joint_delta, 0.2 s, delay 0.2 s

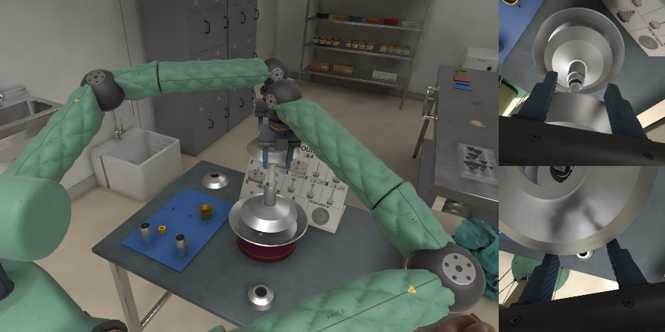R joints 109 49 -80 109 -73 104 -146, 693 -209 392, 9 5 -99, 50 -86 0, 54. L joints 119 9 -103 68 124 -94 -93, 842 -122 392, -8 -4 -100, 50 -87 -1, 55. Torso joints 477. Base. Camera -51 -491 885, 76 37 -54, 46 -89 3

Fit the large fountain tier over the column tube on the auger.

R489506497511490488500499 L492502500512499512512499 T502 B500500500
